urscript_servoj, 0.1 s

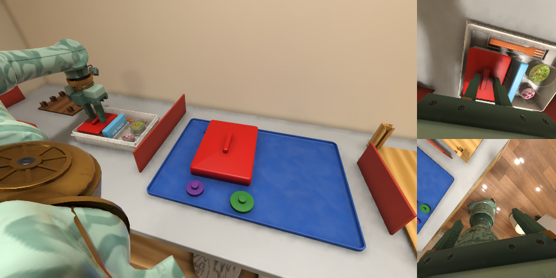R joints 138 40 -94 114 -95 119 -145, 383 -152 293, 0 0 -100, 0 -100 0, 110. L joints 81 109 -86 66 130 -94 22, 205 762 64, 1 0 -100, 61 -79 1, 30. Torso joints 276. Base. Head 52 40. Camera 145 67 460, 48 60 -64, 78 -62 0
servoj([2.4109, 0.6990, -1.6412, 1.9934, -1.6663, 2.0825, -2.5359]) # right
rq_move(0) # right
servoj([1.4136, 1.8990, -1.5052, 1.1596, 2.2730, -1.6458, 0.3910]) # left
rq_move(186) # left
set_torso([0.276])
set_base([0.000, 0.000, 0.0000])
set_head([0.8994, 0.7003])

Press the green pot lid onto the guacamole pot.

servoj([2.4100, 0.7006, -1.6416, 1.9943, -1.6666, 2.0819, -2.5364]) # right
servoj([1.3857, 1.9172, -1.3973, 1.1729, 2.2942, -1.7502, 0.4482]) # left
set_base([0.000, 0.000, -0.0005])
